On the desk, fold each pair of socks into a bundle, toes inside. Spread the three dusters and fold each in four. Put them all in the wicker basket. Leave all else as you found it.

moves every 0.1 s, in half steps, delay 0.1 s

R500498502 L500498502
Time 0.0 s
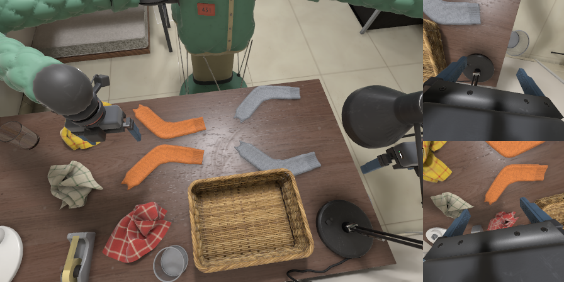C566 R437636312500600500600500509110e335598385 L615641293500600500600500509110e679603401

L514500504
L536506506
L558512507
L572518508
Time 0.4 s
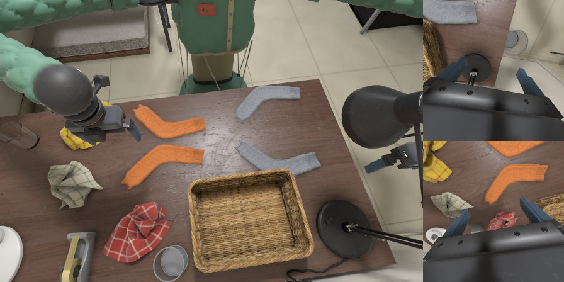C566 R437636312500600500600500509110e335598385 L621642294500600500600500509110e681604404

L569520512500502500500
L557518512498504500500e514512522
L541516529498508500500e517508530
L528514555500512500500e523510545
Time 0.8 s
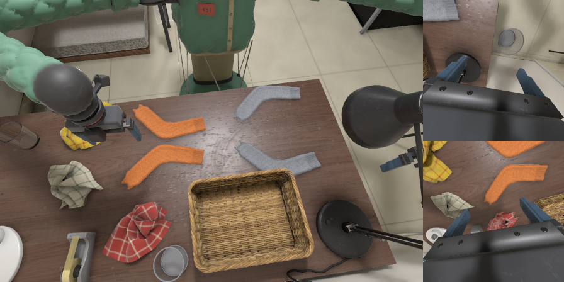C566 R437636312500600500600500509110e335597385 L634647297500600500600500505110e686607412

L517512582500514500500
L511512602500514500500
L504510607500516500500
L497508600500518500491
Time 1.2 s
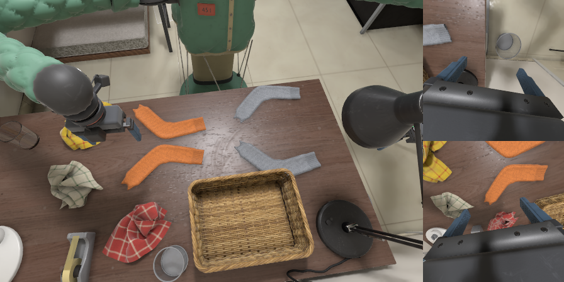C566 R437635312500600500600500509110e335598385 L637650316500600499600500495110e693611429

L487508599502518500500e519508563
L475506594502520500484
L463502594502522500500
L455502594502522500493
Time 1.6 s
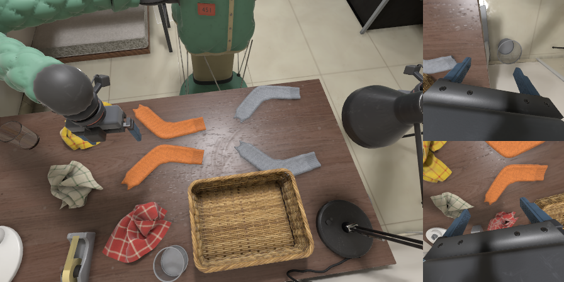C566 R437636312500600500600500509110e335598385 L632652337500600500598500480094e697613444

L448502589500520500500
L440502582500522500493
L438500565502522500500
L438500547502522500496
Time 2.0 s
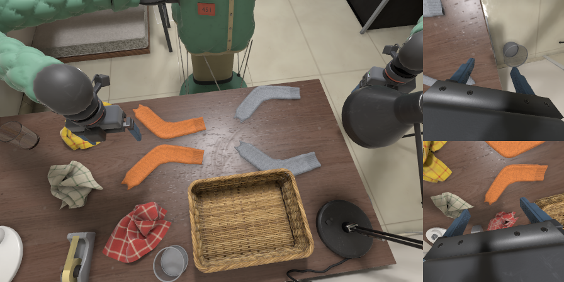C566 R437636312500600500600500509110e335598385 L621653354500600499593499464080e699615451

L436502531502522500500
L436502517500522502497e491486459
L433502508500520502500
L429500506500520500496
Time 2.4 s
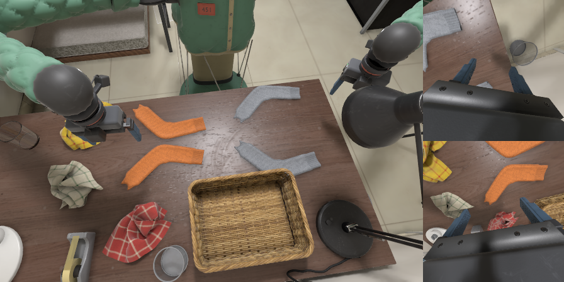C566 R437636312500600500600500509110e335598385 L607654358500600499587500450073e698613445

L421502503500522500500
L415502501500522500496
L409502502500522500500
L403502499500522500497e465482401
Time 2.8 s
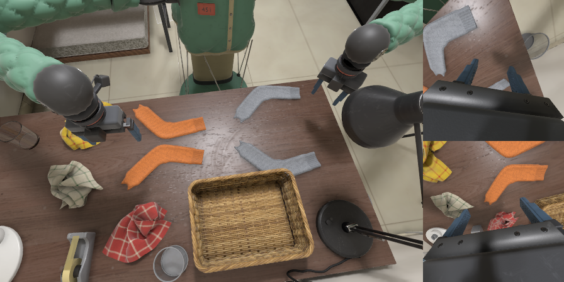C566 R437636312500600500600500509110e335598385 L590655358500600500577499437065e693611429

L402502497500522502500e459478401
L406500497500520502500
L420498497500516500500
L436498497500514500500
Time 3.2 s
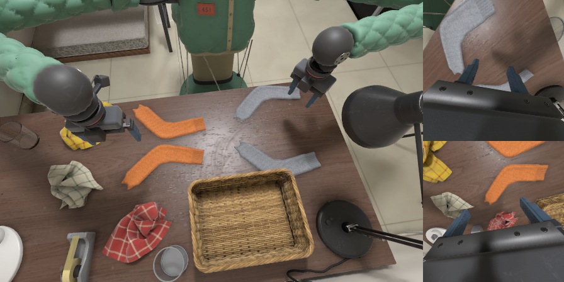C566 R436636312500600500600500509110e335598385 L570656357500600500567500426062e684606409

L456500499
L482500502500504502497
L498498502500502502497
hold
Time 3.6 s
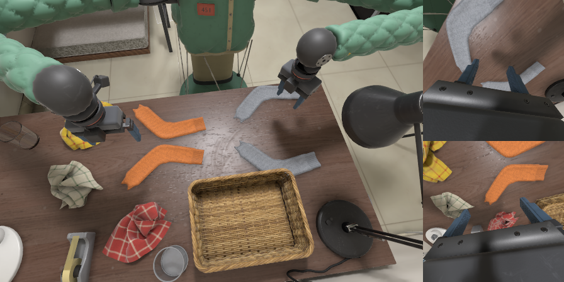C566 R436636312500600500600500509110e335598385 L564656357500600500564500423059e681606404

hold
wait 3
L502496504
hold
hold
